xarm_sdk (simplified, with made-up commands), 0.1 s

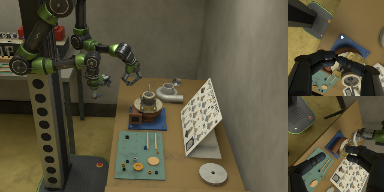R 245 -133 268, 31 55 -77, 40 66 64, 46, tips 0 -32 130, 12 31 131, -12 31 131. L 375 74 194, -6 -4 -100, 88 47 -7, 3, tips 0 11 129, 12 -10 131, -12 -9 131. Base. Camera 478 -1631 1184, -1 85 -53, 100 4 4
right.set_servo_cartesian([244.7, -132.6, 268.2, 140.5, -0.8, 149.7])
right.set_gripper_position(313)
right.move_thumb(0.0, -32.3, 129.9)
right.move_index(11.5, 31.1, 130.8)
right.move_middle(-11.5, 31.3, 131.1)
left.set_servo_cartesian([375.3, 73.7, 194.2, -176.0, 0.3, 118.4])
left.set_gripper_position(23)
left.move_thumb(0.0, 11.0, 128.9)
left.move_index(11.5, -9.7, 130.6)
left.move_middle(-11.5, -9.4, 130.7)
base.move(0.0, 0.0, 0.0)

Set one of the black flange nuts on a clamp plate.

right.set_servo_cartesian([245.0, -134.1, 268.0, 140.4, -0.9, 149.7])
right.set_gripper_position(314)
right.move_thumb(0.0, -32.4, 130.0)
right.move_index(11.5, 31.5, 130.7)
right.move_middle(-11.5, 31.4, 131.0)
left.set_servo_cartesian([375.4, 72.3, 194.5, -176.3, 0.1, 118.4])
left.set_gripper_position(10)
left.move_thumb(0.0, 10.5, 129.2)
left.move_index(11.5, -9.1, 130.3)
left.move_middle(-11.5, -8.7, 130.5)
base.move(-4.0, 15.1, 2.0)
